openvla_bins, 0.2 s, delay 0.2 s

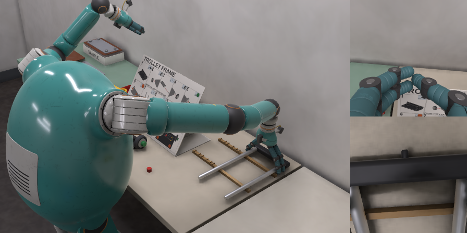R 347 172 1738, 2 86 51, 60 40 -69, 126, tips 0 -89 138, 12 87 139, -12 87 139. L -150 -371 1911, 60 29 75, 64 39 -66, 0, tips 0 13 144, 12 -1 145, -12 -1 145. Base. Camera 1823, -1 -86 -52

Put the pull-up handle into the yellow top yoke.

128 128 128 128 128 128 255 128 148 133 128 108 135 128 108 135 128 128 128 128 128 128 0 128 122 125 128 132 126 128 132 126 128 128 128
